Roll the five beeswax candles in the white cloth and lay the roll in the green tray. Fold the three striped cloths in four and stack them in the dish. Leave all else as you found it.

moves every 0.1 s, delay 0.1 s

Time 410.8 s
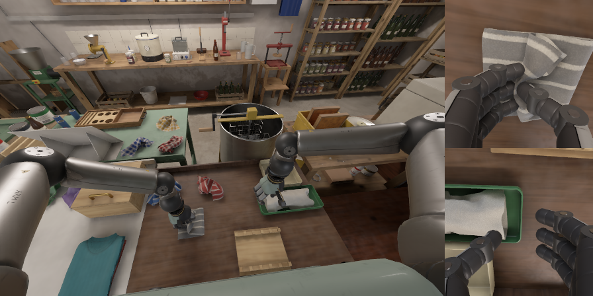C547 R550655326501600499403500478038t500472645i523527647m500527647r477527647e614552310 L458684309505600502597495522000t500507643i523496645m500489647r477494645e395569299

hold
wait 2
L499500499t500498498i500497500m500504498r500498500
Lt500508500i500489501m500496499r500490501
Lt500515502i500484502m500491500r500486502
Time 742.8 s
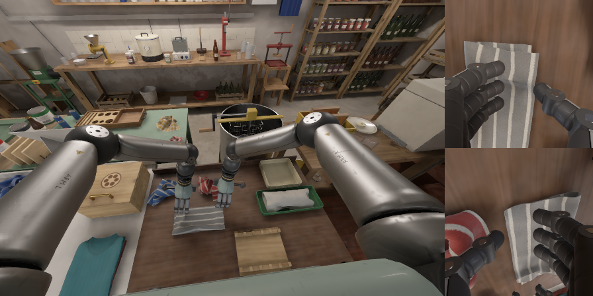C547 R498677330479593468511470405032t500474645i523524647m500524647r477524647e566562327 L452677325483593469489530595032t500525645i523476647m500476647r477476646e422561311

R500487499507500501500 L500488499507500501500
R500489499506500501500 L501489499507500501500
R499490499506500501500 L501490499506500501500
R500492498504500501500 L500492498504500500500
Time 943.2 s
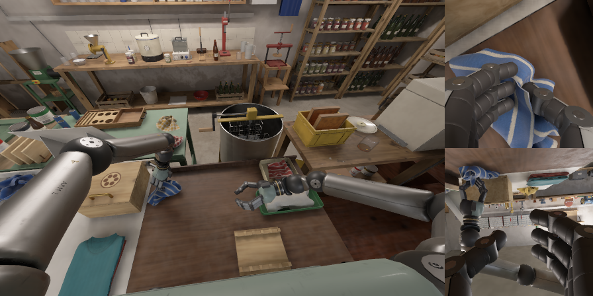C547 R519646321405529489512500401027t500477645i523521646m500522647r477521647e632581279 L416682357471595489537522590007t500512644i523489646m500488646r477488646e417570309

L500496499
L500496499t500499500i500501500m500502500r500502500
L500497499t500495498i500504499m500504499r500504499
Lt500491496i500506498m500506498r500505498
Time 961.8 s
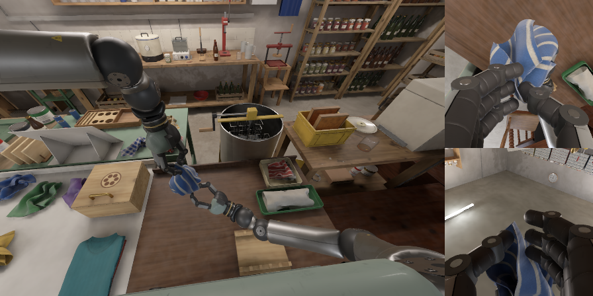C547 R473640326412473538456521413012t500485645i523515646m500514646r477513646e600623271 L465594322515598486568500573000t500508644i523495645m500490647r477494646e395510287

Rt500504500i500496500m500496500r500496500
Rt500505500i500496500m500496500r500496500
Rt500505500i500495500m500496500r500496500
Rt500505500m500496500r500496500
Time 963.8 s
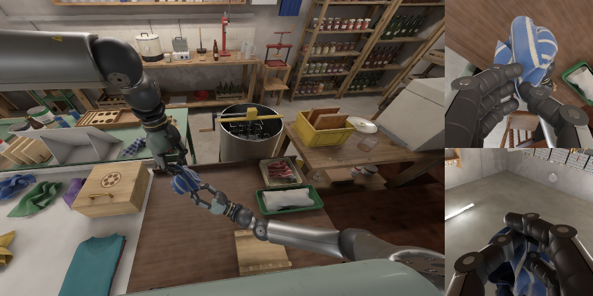C547 R473640326412473538456521413000t500495645i523495643m500512648r477495643e600623271 L465594322515598486568500573000t500508644i523495645m500490647r477494646e395510287

hold
hold
R501499499500500498500 L499499499
R503499499499499496500 L498500499500498500500
R506498500498499494500 L497501499500496500500
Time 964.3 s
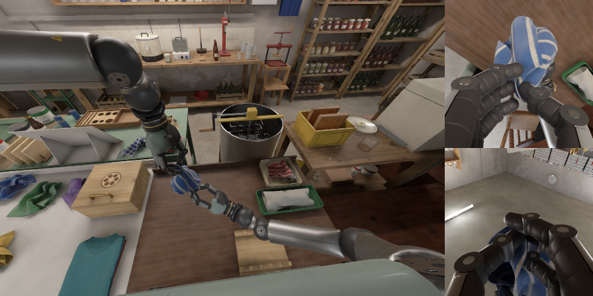C547 R473640326411476537457522412000t500495645i523495643m500512648r477495643e602622272 L465594322515598486567500574000t500508644i523495645m500490647r477494646e395510287

R508497501497499491500 L496502498500495500500
R510497501497498489500 L494503498500494500500
R511497501497497488500 L493504499501494500500
R511496502497497487500 L494504499501493500500
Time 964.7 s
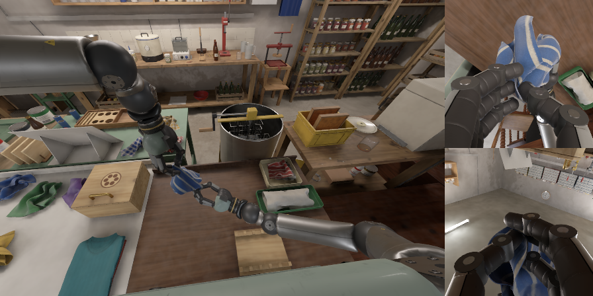C547 R477640327407492536463525410000t500495645i523495643m500513648r477495643e610615275 L462596322516598488560500580000t500508644i523495645m500490647r477494646e391512286

R510496502496498487500 L494503499500493500500
R510495501496498488500 L494504499500493500500
R510495501496498488500 L494505499500493500500
R510495502496498487500 L494505499500493500500
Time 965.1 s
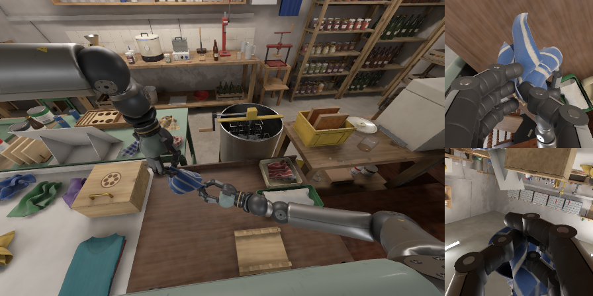C547 R481638328406512533471525408000t500496645i523495643m500513649r477495643e617606279 L459598322518598490551500586000t500508644i523495645m500490647r477494646e388514284

R509495501497497487500 L494505500500493500500
R509494501497497487500 L494505500500493500500
R509493501496498487500 L494506499500493500500
R509493501496498487500 L495506499500493500500
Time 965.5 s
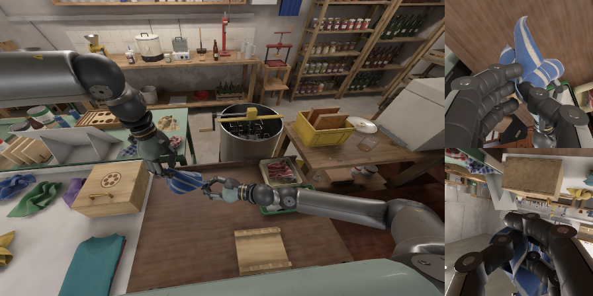C547 R486637329410532528479526406000t500496645i523495643m500513649r477495643e621597284 L457601323519598491542500591000t500508644i523495645m500490647r477494646e385517283

R508493501496497488500 L495506499501493500500
R508493502496497487500 L495506499501493500500
R507493501496498487500 L495507500500494500500
R506493501497498487500 L495507500500493500500
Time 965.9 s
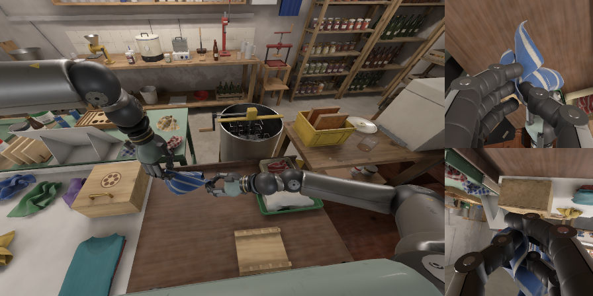C547 R489634330417550523487523404000t500496645i523495643m500513649r477496643e622589290 L455604323520598494532500595000t500508644i523495645m500490647r477494646e383519282

R506493501497497487500 L496507500500493500500
R507492501496497487500 L496507500500493500500
R506492500496498487500 L496508500500493500500e497503499
R506492500496498487500 L496508499500493500500
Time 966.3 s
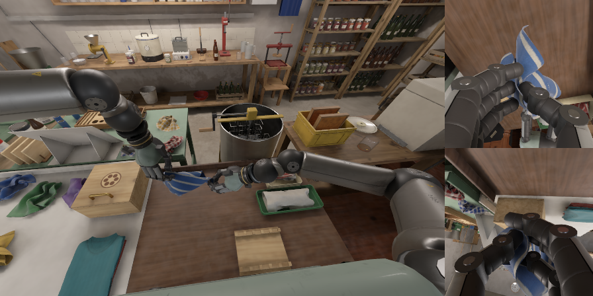C547 R492632330427567517495520402000t500496645i523495643m500513649r477496643e618582299 L453608324520598496521500598000t500508644i523495645m500490647r477494646e381521281

R506492501496497487500 L497508499500493500500
R505492501496497487500e480479526 L497509500500493500500
R505492500496498487500 L497509500501493500500
R505491501497498487500 L498508500501493500500
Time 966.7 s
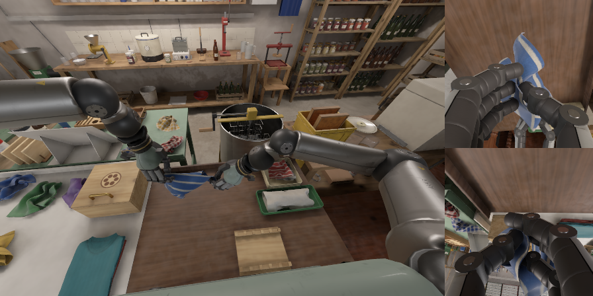C547 R495629331441580511502514401000t500496645i523495643m500513649r477496643e610574309 L452612324521598498511500599000t500508644i523495645m500490647r477494646e380524280

R504491500497498487500 L498508500500494500500
R504491500496498487500 L499509500500494500500
R504491501496497487500e474474520 L499510500500493499500
R503491501496497487500e473468519 L499510500500493499500
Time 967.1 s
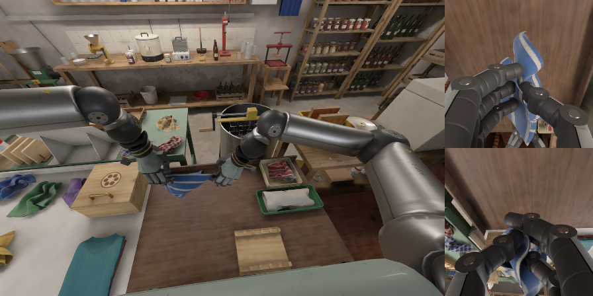C547 R497626331458590504507508401000t500496645i523495643m500513649r477496643e600565318 L451616325521598500501500600000t500508644i523495645m500490647r477494646e379527281

R503491500497498487500e472466517 L499509500500493500500
R503491500497498488500e474468514 L500508500500493500500
R503492500497499490500e477470510 L501507500501495500500e500505502
R502495499498499492500e482477506 L501505500501496500500e501502502
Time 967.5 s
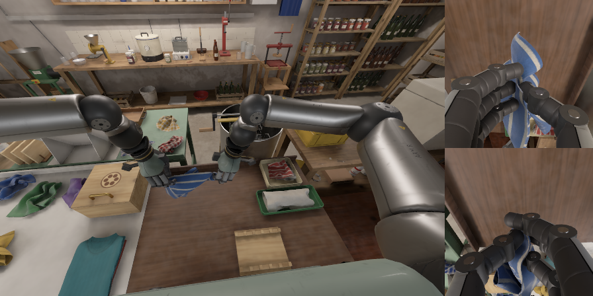C547 R499622331474597499511502401000t500497645i523495643m500514649r477496643e590550323 L451620325522598502491500600000t500508644i523495645m500490647r477494646e378529281

R502496499499499495500e488486504 L501503500500497500500
Re494493501 L501501499
R502499499500500499500
hold
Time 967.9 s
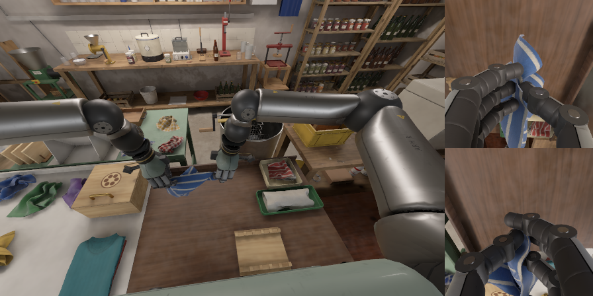C547 R500621331480598498512500401000t500497645i523495643m500514649r477496643e586546324 L451621325522598503488500599000t500508644i523495645m500490647r477494646e378529281

R500498499
hold
hold
hold
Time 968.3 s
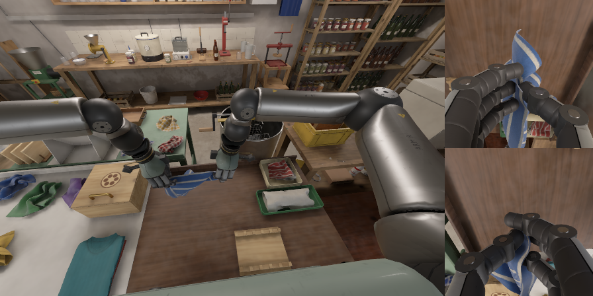C547 R499621331480598498512500401000t500497645i523495643m500514649r477496643e586546324 L451621325522598503488500599000t500508644i523495645m500490647r477494646e378529281

hold
hold
L502499499
hold
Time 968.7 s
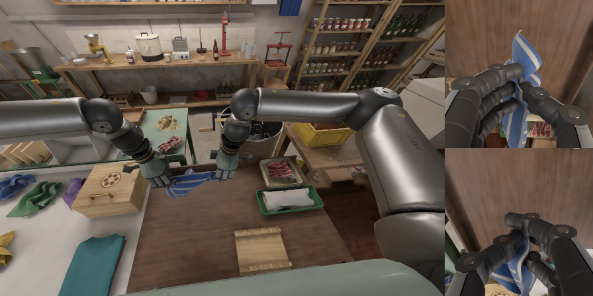C547 R499621331480598498512500401000t500497645i523495643m500514649r477496643e586546324 L451621325522598503489500599000t500508644i523495645m500490647r477494646e378529281

hold
hold
hold
hold
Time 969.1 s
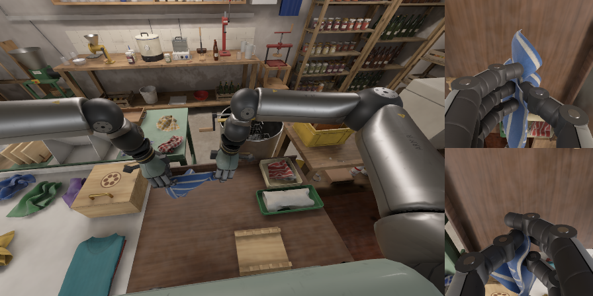C547 R499621331480598498512500401000t500497645i523495643m500514649r477496643e586546324 L451621326522598503489500599000t500508644i523495645m500490647r477494646e378529281

hold
hold
hold
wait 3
R502500499e502495500
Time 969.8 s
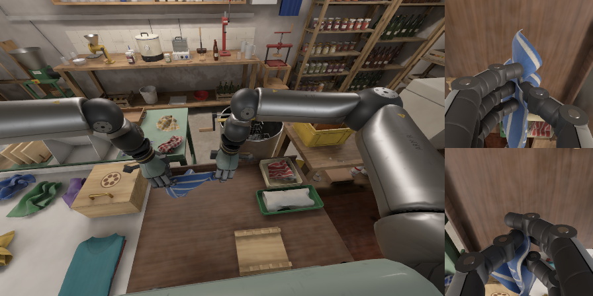C547 R499621331480598498512500401000t500497645i523495643m500514649r477496643e586546324 L451621326522598503489500599000t500508644i523495645m500490647r477494646e378529281

R503500499e502491499
R504499500e501490498
R505499499e503493498
R504498500e503495499
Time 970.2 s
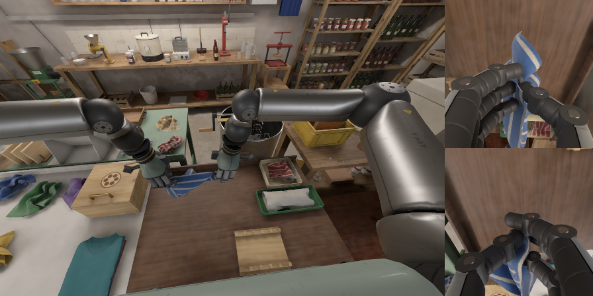C547 R501621331480598498512500401000t500497645i523495643m500514649r477496643e587542323 L451621325522598503488500599000t500508644i523495645m500490647r477494646e378529281

R504499500e503495499
R504500499e502492498
R503500499e502491498
R503499499e501493499
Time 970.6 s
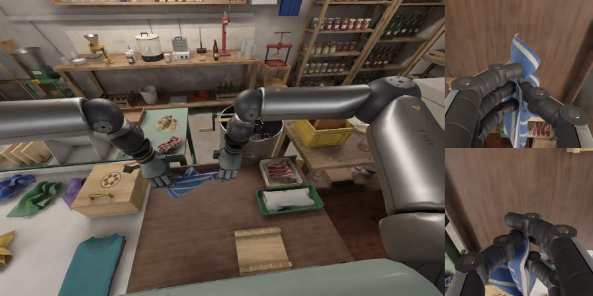C547 R502621332480598498512500401000t500497645i523495643m500514649r477496643e588538323 L451621326522598503489500599000t500508644i523495645m500490647r477494646e378529281

Re501498500
hold
hold
hold
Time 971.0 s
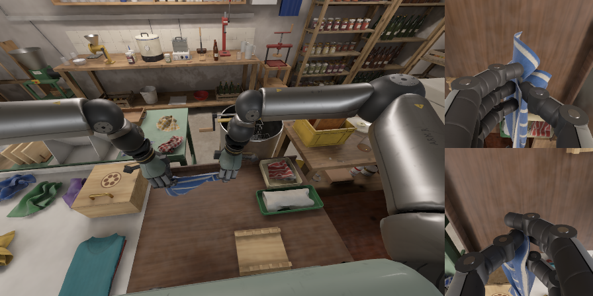C547 R502622332480598498512500401000t500497645i523495643m500514649r477496643e588538323 L451622326522598503489500599000t500508644i523495645m500490647r477494646e378529281

hold
hold
hold
hold
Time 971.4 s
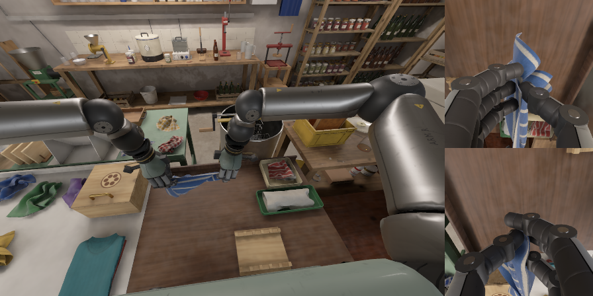C547 R502622332480598498512500401000t500497645i523495643m500514649r477496643e588538323 L451622326522598503489500599000t500508644i523495645m500490647r477494646e379529281

hold
hold
hold
hold
